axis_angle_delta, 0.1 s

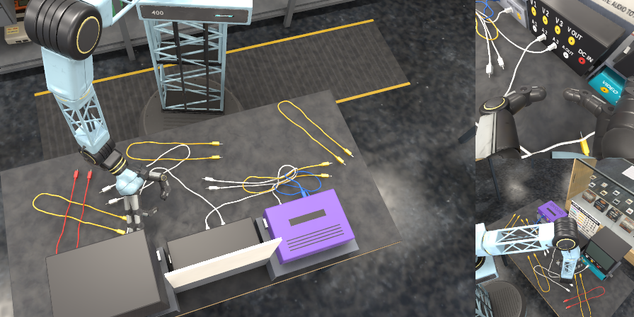R 693 -44 88, 43 66 -62, 88 -47 12, 28, tips 0 -27 158, 30 125 157, 0 25 160, -30 124 157. Base. Camera 1095 138 1374, -41 5 -91, 0 100 6

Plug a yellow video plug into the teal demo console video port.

position: 1.1 -6.3 -1.0; rotation: -0.04 -0.06 1.00 6.0; gripper: 2.8; index: 0.0 0.0 0.0; middle: 0.0 -0.1 0.0; ring: 0.0 0.0 0.0
base: 0.0 0.0 0.0
